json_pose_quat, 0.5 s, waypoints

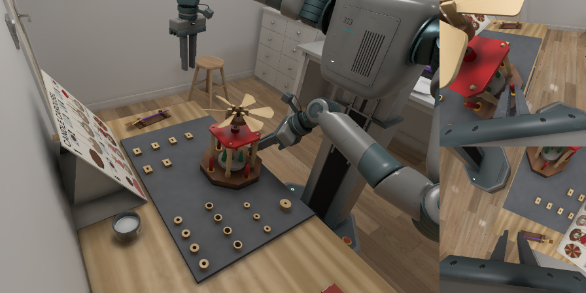R 521 -389 224, 1 0 -100, 96 27 1, 25. L 462 -25 68, 33 -57 -75, -86 -50 0, 11. Base. Camera 953 495 622, -44 -65 -62, -85 52 6
{"right": {"position": [0.521, -0.389, 0.224], "rotation": [0.005, 0.605, 0.796, 0.001], "gripper": 0.025}, "left": {"position": [0.462, -0.025, 0.068], "rotation": [0.174, 0.811, -0.467, 0.306], "gripper": 0.011}, "base": [0.000, 0.000, 0.000]}

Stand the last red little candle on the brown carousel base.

{"right": {"position": [0.523, -0.389, 0.223], "rotation": [0.004, 0.605, 0.796, 0.000]}, "left": {"position": [0.463, -0.025, 0.068], "rotation": [0.172, 0.813, -0.468, 0.300], "gripper": 0.000}}
